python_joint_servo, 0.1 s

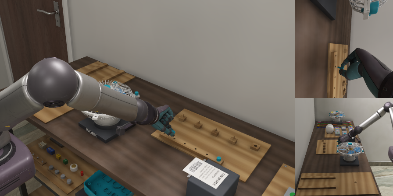R joints 78 54 54 105 7 -3 -117, 566 -290 60, 44 -51 -73, 76 65 0, 2, tips 15 35 125, 16 58 125, 7 45 63, -10 43 56, -22 42 51. Torso joints 635. Base. Camera -213 -782 751, 68 52 -52, 63 -78 3
arm.servo_j([1.368, 0.942, 0.944, 1.829, 0.117, -0.058, -2.045])
arm.gripper.move(0.002)
arm.move_thumb(0.015, 0.035, 0.125)
arm.move_index(0.016, 0.058, 0.125)
arm.move_middle(0.007, 0.045, 0.063)
arm.move_ring(-0.010, 0.043, 0.056)
arm.move_little(-0.022, 0.042, 0.051)
torso.move(0.635)
base.move(0.000, 0.000, 0.000)

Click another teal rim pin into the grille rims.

arm.servo_j([1.371, 1.034, 0.971, 1.882, 0.027, -0.301, -2.101])
arm.gripper.move(0.000)
arm.move_thumb(0.017, 0.048, 0.120)
arm.move_index(0.018, 0.045, 0.122)
